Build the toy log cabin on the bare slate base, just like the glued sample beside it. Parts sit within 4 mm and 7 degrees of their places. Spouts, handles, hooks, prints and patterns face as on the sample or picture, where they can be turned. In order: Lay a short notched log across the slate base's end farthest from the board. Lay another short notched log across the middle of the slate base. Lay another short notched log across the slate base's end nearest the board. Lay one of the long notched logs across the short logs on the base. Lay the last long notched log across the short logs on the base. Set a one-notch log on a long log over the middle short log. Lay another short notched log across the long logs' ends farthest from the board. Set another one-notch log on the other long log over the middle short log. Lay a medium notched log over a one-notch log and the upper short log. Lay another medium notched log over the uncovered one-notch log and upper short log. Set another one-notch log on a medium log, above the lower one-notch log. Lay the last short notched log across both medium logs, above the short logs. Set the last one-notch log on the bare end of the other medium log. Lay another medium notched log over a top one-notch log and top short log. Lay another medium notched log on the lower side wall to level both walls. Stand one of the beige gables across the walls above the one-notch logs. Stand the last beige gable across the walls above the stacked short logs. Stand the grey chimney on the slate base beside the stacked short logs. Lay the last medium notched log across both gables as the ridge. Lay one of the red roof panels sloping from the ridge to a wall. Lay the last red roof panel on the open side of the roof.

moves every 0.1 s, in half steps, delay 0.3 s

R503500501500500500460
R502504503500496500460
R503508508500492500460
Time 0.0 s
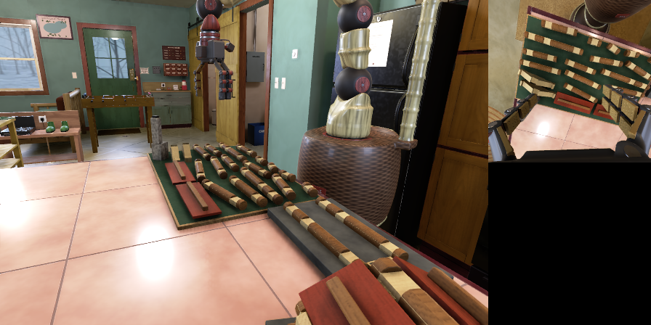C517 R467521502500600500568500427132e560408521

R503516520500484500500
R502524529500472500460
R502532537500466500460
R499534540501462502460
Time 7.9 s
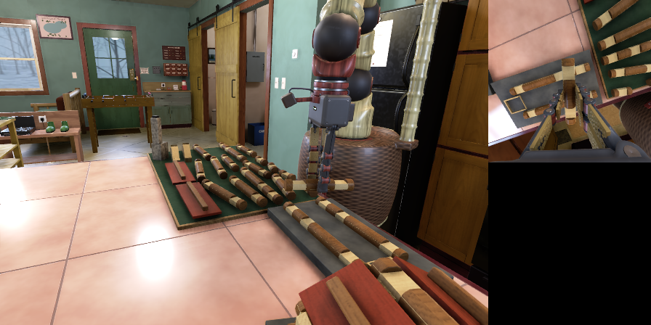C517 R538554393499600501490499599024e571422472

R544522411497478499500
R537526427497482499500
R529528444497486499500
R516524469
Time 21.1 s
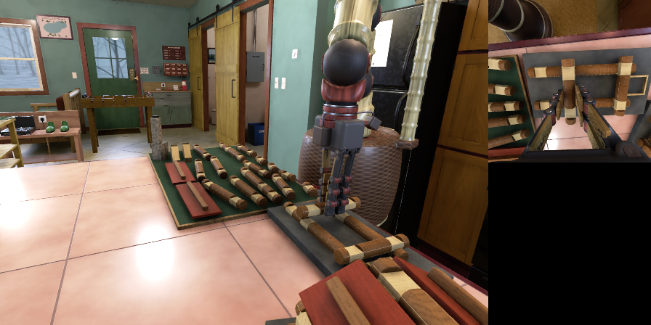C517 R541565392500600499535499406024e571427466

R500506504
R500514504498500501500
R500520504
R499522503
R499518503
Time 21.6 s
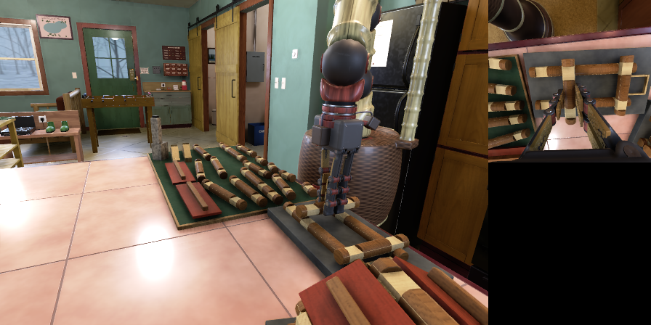C517 R541565392500600499535499406024e570427466

R499514503
hold
hold
hold
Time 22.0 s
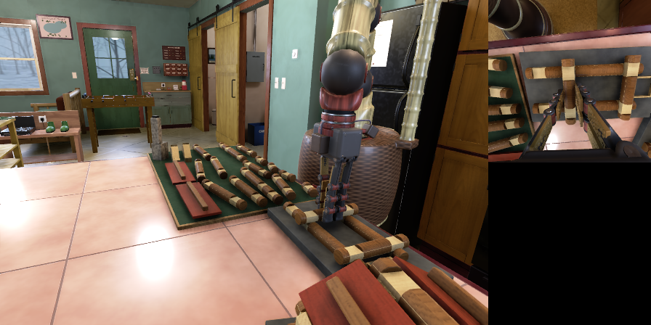C517 R541569392499600499535499406024e570429464

R502502503500500500512
hold
hold
R499502503
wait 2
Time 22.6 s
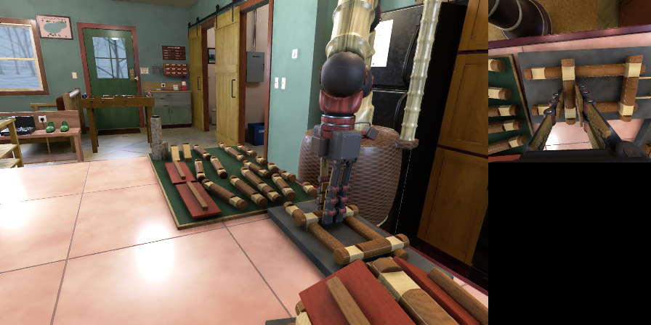C517 R541570392500600499535499406024e570429464

hold
hold
R502486503
R500470507500502500503
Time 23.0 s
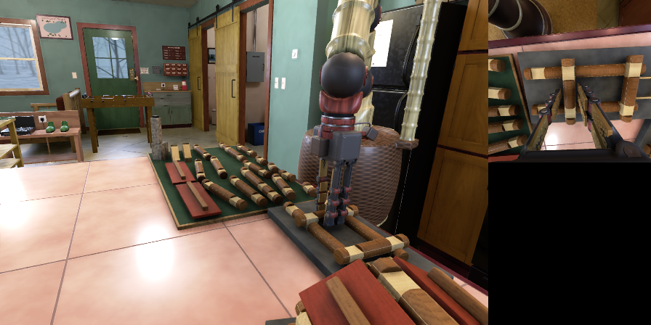C517 R541570392500600499535499406036e570429464

R494452525500506500500
R487444551500512500500
R479452579500522500500
R473468600500528500500
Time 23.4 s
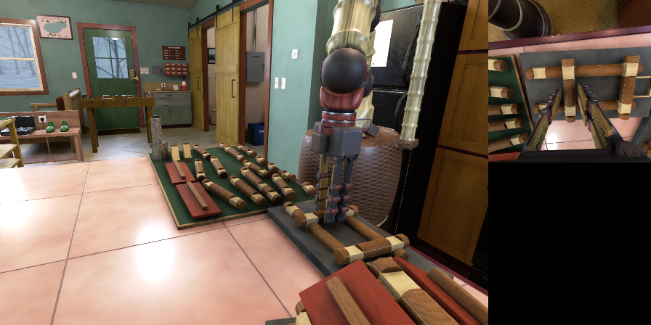C517 R541567392500600499534499406036e570428465

R471482608502530499500
R469488609502530499500
R469492609503530501500
R469494609503530501500
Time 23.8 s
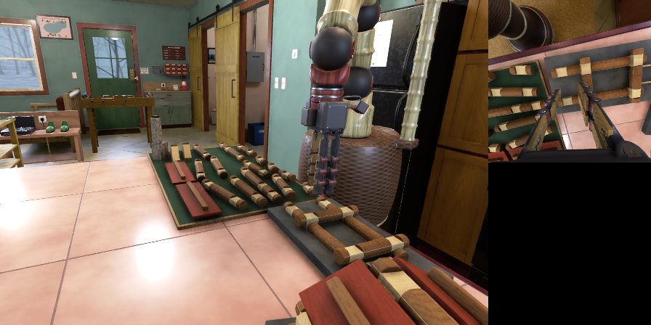C517 R537557407499600498521498402039e572419479

R469494609501530502500
R468496612501530502500
R468498612502532499500
R470500611502532499500
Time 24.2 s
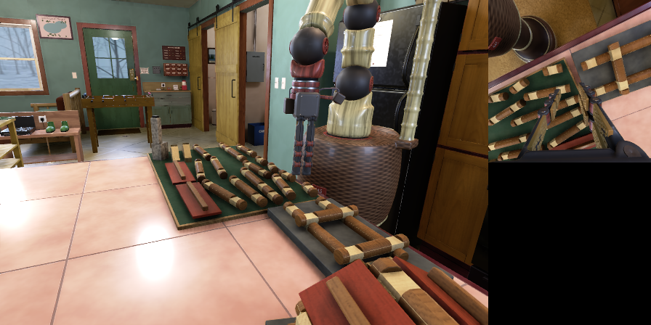C517 R530555430499600499499499400039e572413493

R469500609503530501500
R467502610503530501500
R467502610503530501500
R468504612503530501500
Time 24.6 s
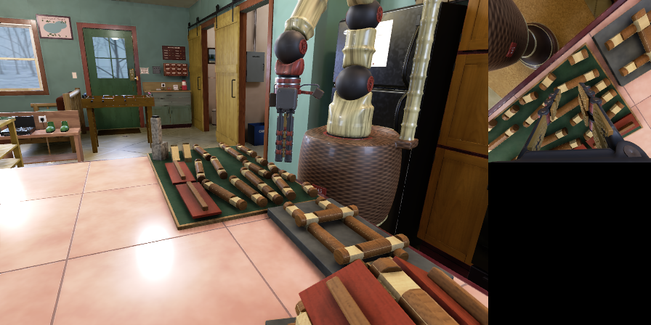C517 R523554453500600498476498403039e574410505

R468504612503530501500
R469506609503530501500
R469508609503530501500
R469508609503532501500
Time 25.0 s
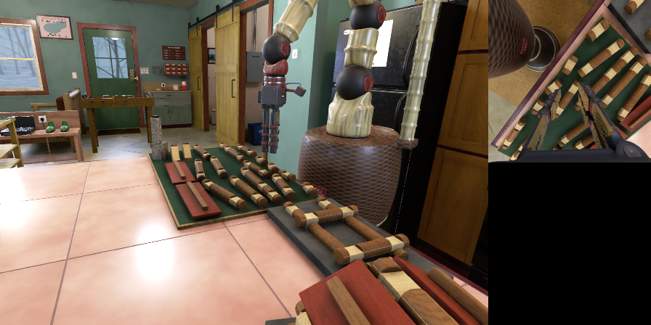C517 R517554476500600498455498411039e575408514

R470510611504532502500
R470512611504530502500
R469514609503530501500
R468516607503530501500
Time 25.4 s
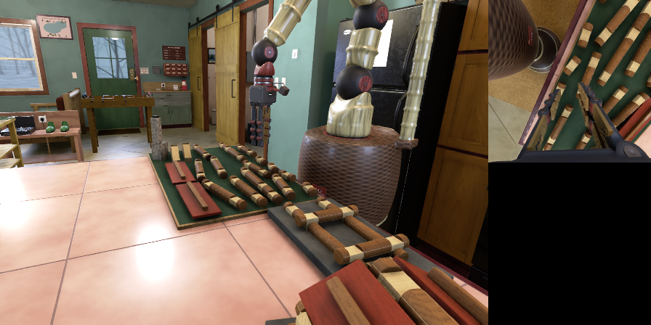C517 R510555498500600498436498423039e574408521

R468520607503530501500
R472524602503528501500
R476528586503524501500
R484530564503518501500
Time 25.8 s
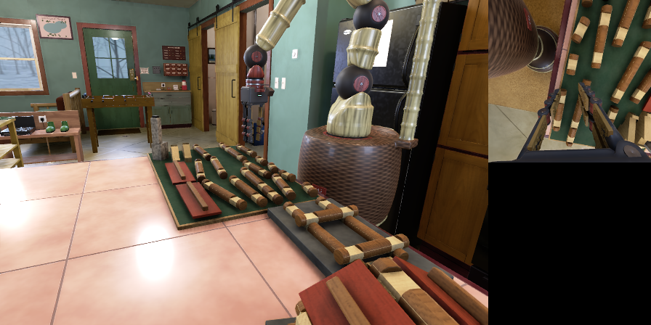C517 R503557521499600498421498439039e570409526

R490528537503510501500
R498522515
R500514504
R501508502
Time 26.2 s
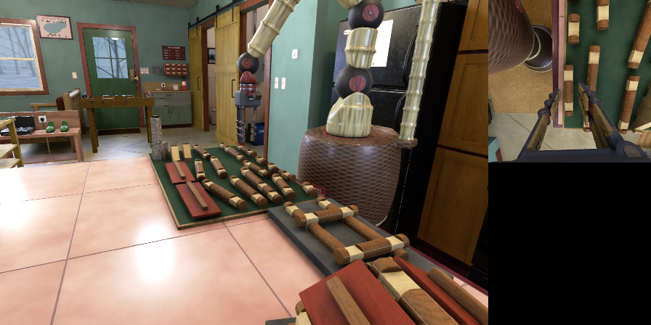C517 R498563539500600498411499454039e561412532

hold
hold
hold
R502500499
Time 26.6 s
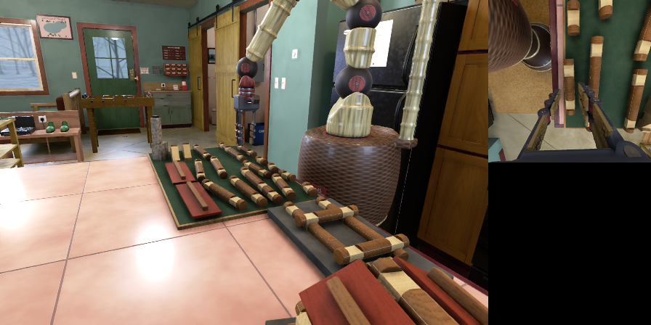C517 R497566541500600499411499455039e558414533

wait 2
R504502500
R505502497
hold
R503500498
hold
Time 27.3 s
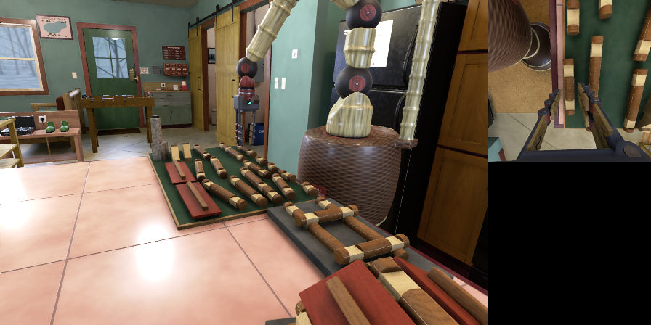C517 R497566541499600500411499455039e558414533

hold
R503512501
R503524501
R503534501
R503536501500502500461
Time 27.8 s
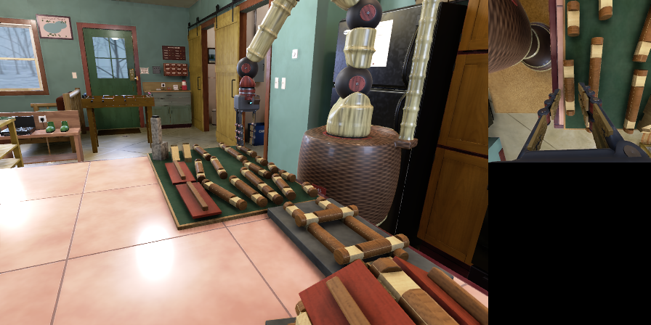C517 R497566541499600500411499455039e558414533

R503530501
R504518500
R504508500
hold
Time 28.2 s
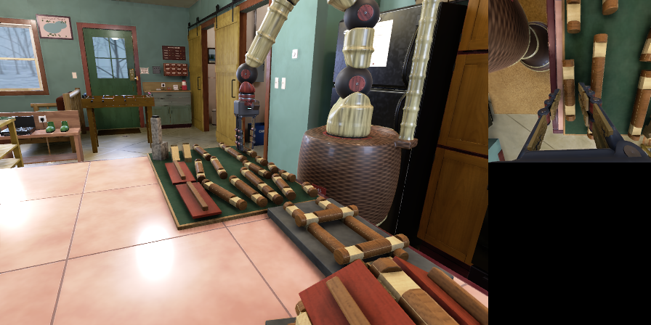C517 R497572541500600499410499456039e553417534

hold
hold
hold
R502486499
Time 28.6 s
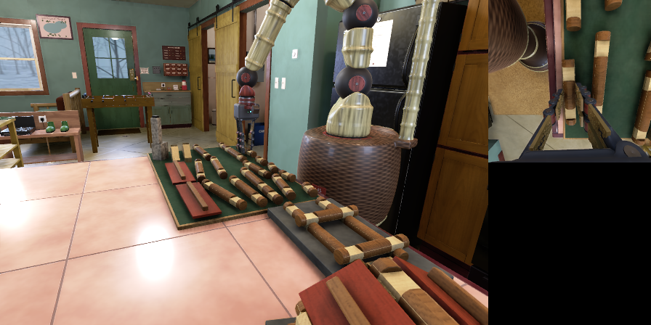C517 R497574541499600500410499456025e552418534

R504470495500498500500
R509452480500494500500
R516442457500488500500
R522446430500478500500
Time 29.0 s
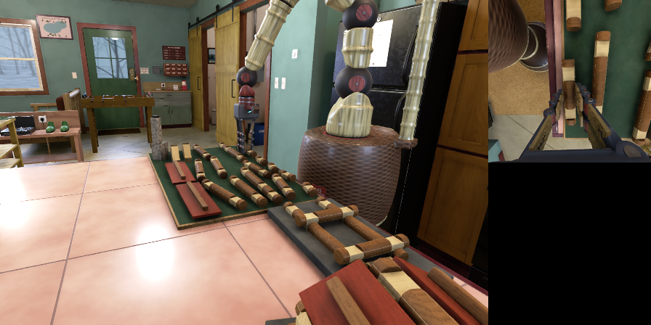C517 R497573541499600500410499456024e553417534

R527462408500470500500
R528476398499468498500
R530484397497466499500
R531488396497466499500
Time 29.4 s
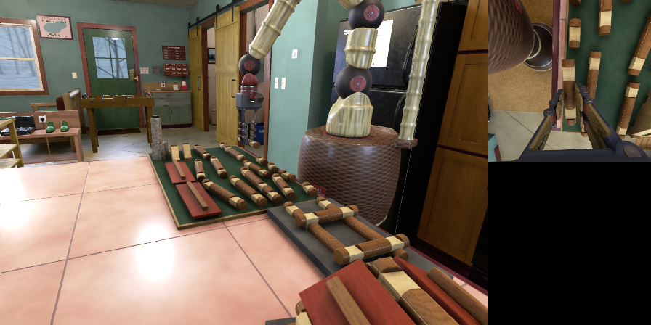C517 R500562533499600500415499448024e564411529

R533488397497466499500
R531490396496466498500
R530492394496468498500
R530496394497468499500
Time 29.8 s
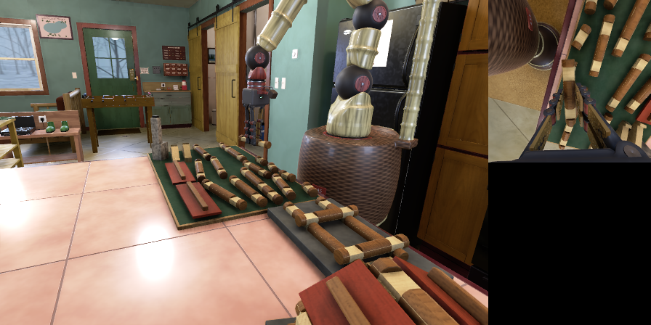C517 R506558510499600501430500429024e571409523

R530496394497466499500
R530498394497466499500
R530500394497466499500
R530502394496466498500
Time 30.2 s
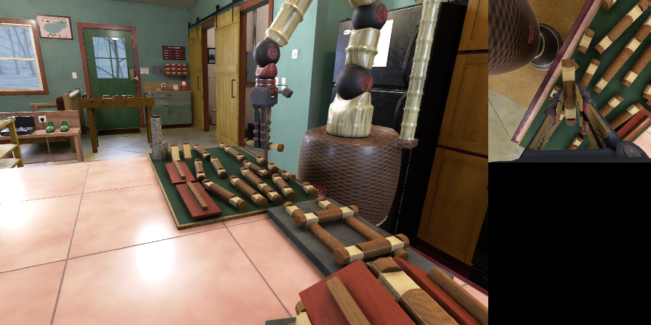C517 R512556488499600501449500414024e574408517

R531502396496466498500
R530502397497466499500
R529504395497466499500
R530506394497466499500
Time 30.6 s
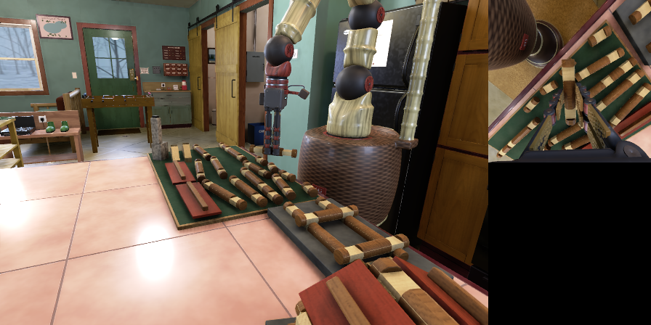C517 R519555465499600501471500404024e573409509

R530508394497466499500
R530510397497466499500
R530514397496466498500
R529518399496468498500
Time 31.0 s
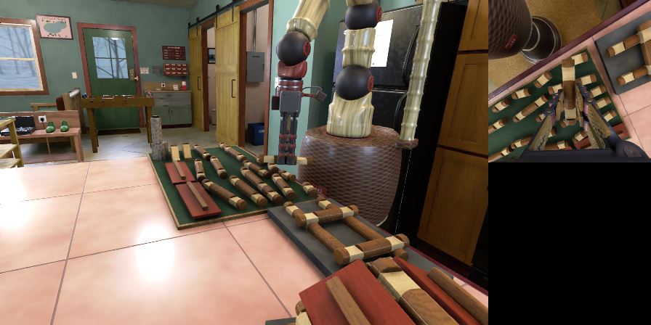C517 R525555443499600501496501400024e572412499

R525522404497470499500
R521526421497474499500
R517530440497480499500
R510526468497488499500
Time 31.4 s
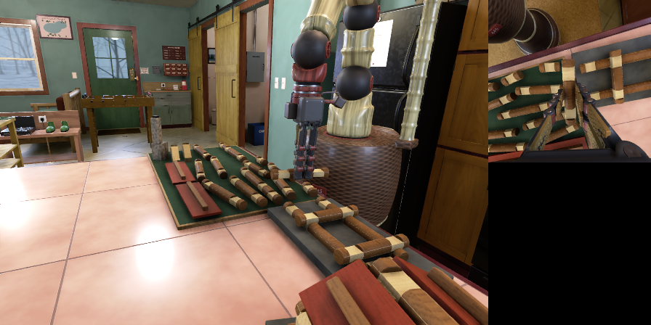C517 R532558421499600500520500402024e571417486

R503520489
R500512500
R499508503
hold
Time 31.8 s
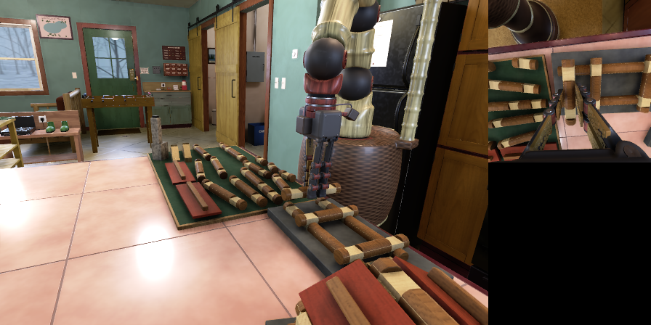C517 R536563407500600500534500406024e570422475

hold
hold
hold
hold
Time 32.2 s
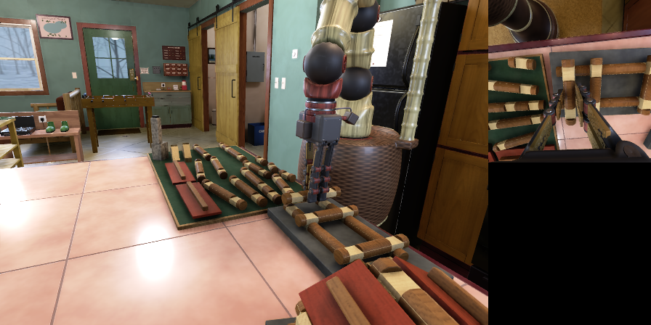C517 R536565407500600499535499406024e569423475

hold
R499502506
hold
R499500506
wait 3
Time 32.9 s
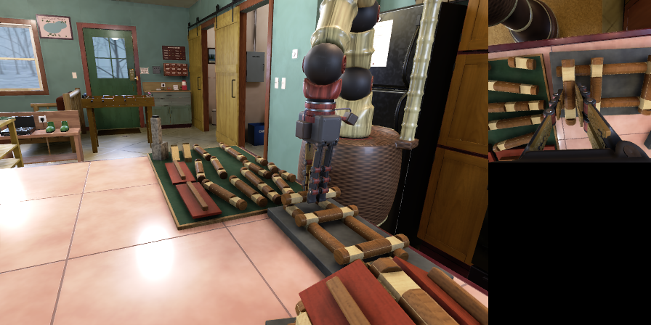C517 R535565407500600499535499406024e569423475

R500508504
R500514504
R499520503
R501520502
R502518503
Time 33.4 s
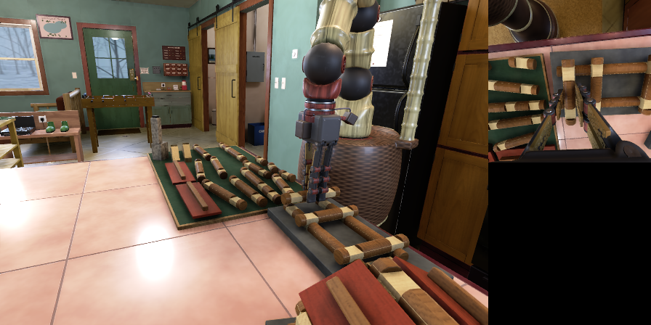C517 R535565407500600499535499406024e569423475

R501514502
R499508503
hold
hold
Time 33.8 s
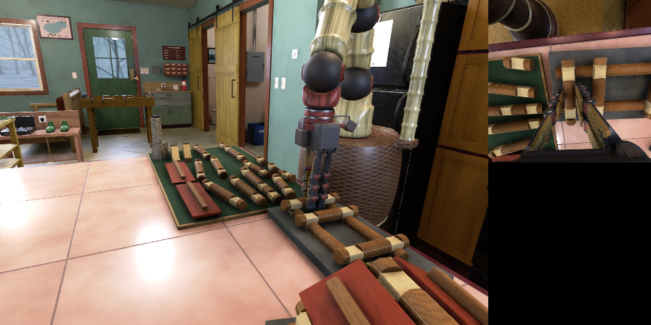C517 R535569407500600499535499406024e568425473

hold
R499502503500498500512
hold
hold
hold
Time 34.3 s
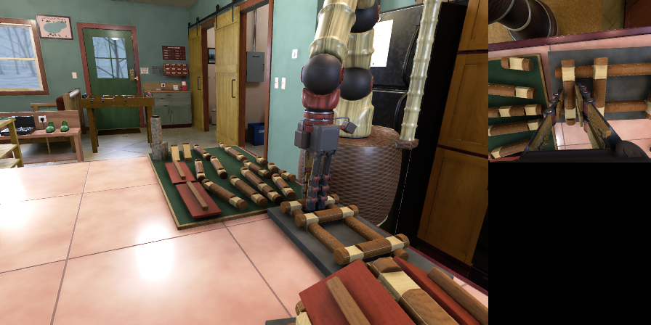C517 R535570407500600499534499406024e568425472

hold
hold
hold
hold
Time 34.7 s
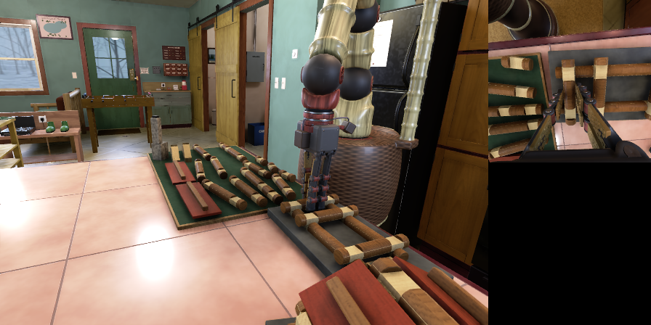C517 R535570407500600499535499406027e567426472

hold
hold
R501486502
R500468507500502500503
R491448527500508500500
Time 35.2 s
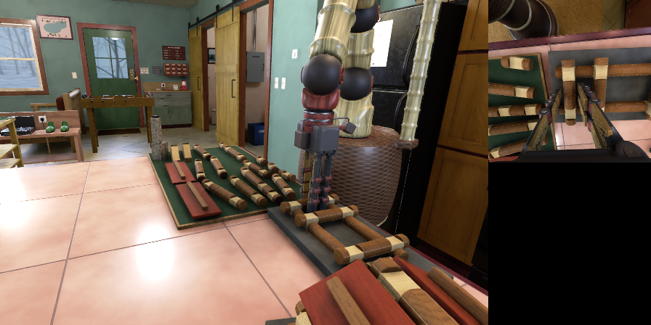C517 R535570407500600499535499406036e567426472

R481442552500516500500
R470452580500526500500
R461468600500534500500
R458482606502536499500
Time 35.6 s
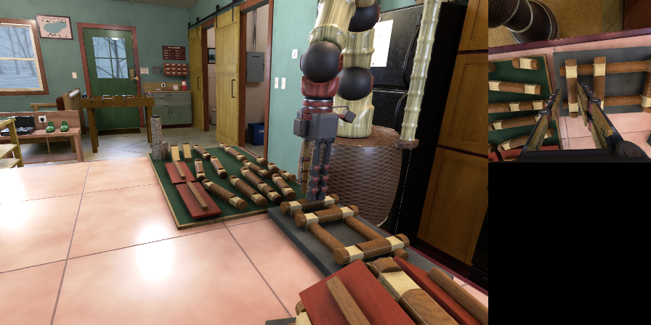C517 R534562410500600499532499405039e569422476

R456488607502536499500
R457494609503536501500
R457494609503538501500
R457496609501538502500
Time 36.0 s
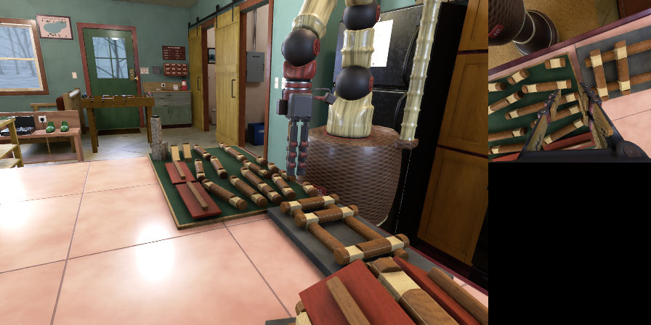C517 R526555431500600498508498400039e570415491

R457498609501536502500
R458500611503536501500
R456502610503538501500
R456504610503538501500
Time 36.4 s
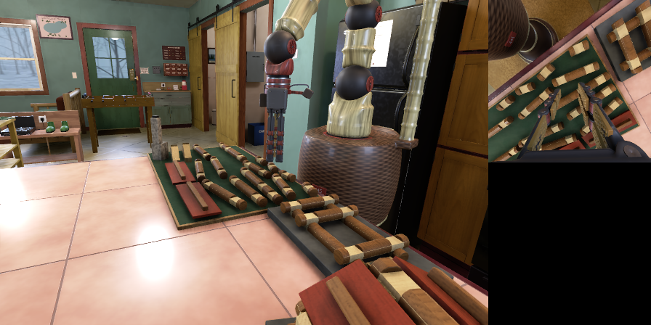C517 R517554453500600498481498402039e570411503

R457504609503536501500
R457506609503536501500
R457508609503538501500
R457510609503538501500
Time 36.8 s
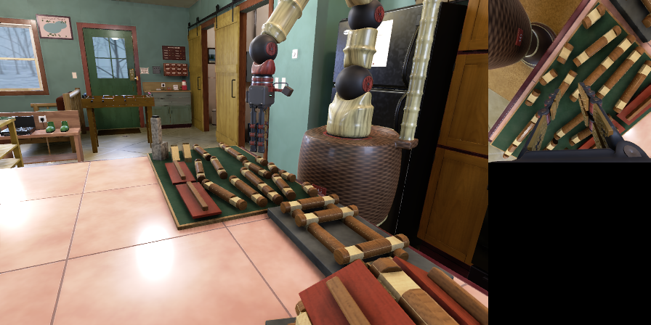C517 R507554476500600498455498411039e570410512

R457510609503536501500
R457514609503536501500
R459518608503538501500
R460522605504536502500
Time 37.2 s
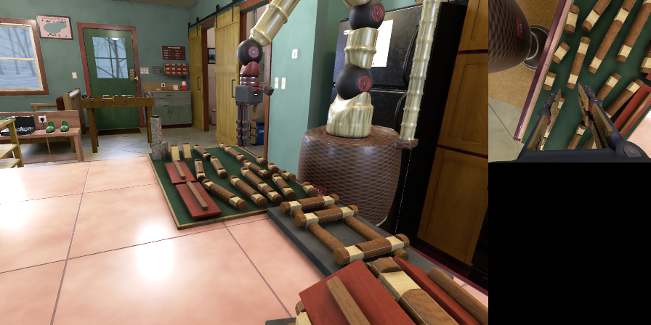C517 R498555499500600498433498426039e566410519

R461524600504534502500
R468530584503530501500
R475532565503522501500
R486530537503512501500
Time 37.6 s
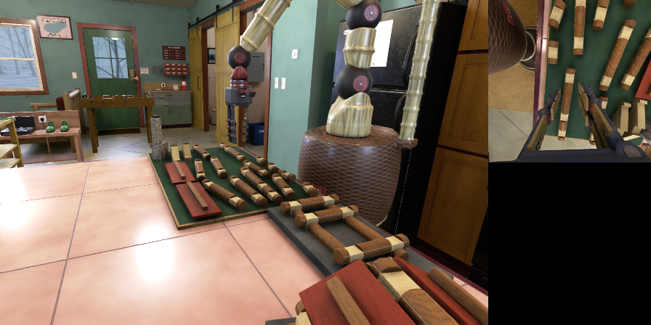C517 R489558521500600498416499446039e560412525

R495522515
R502514503503502501500
R503510501
R503506501501500502500
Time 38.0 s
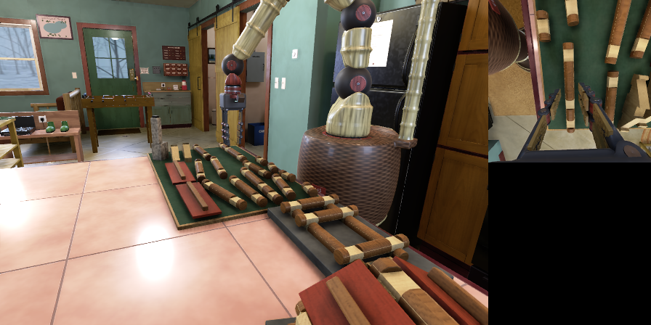C517 R484564533500600499409499458039e552416530

hold
hold
hold
R502500499
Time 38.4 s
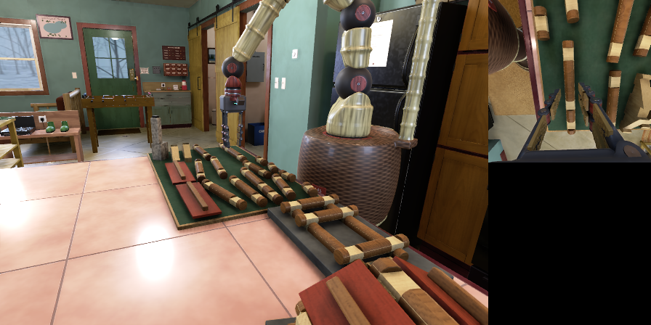C517 R484566533499600500409499459039e550417530

hold
R503500498
R505500497
hold
R503502498
hold
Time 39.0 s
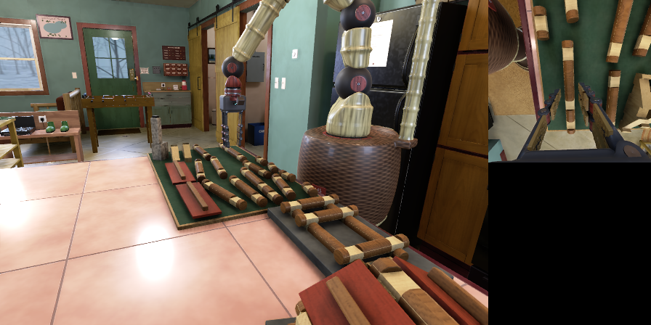C517 R484566533499600500409499459039e550417530

hold
R503512501
R503522501
R503534501
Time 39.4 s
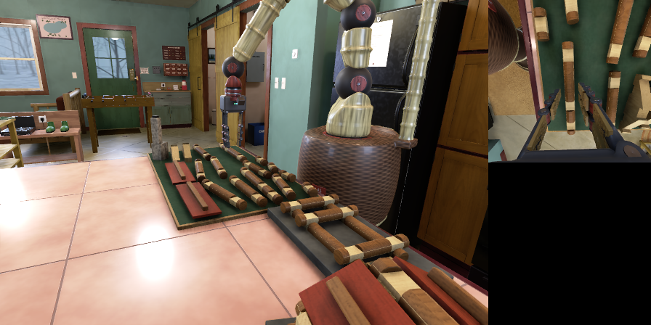C517 R484566532499600500409499459039e550417530

R502536499500500500461
R504530500
R504518500
R503508501
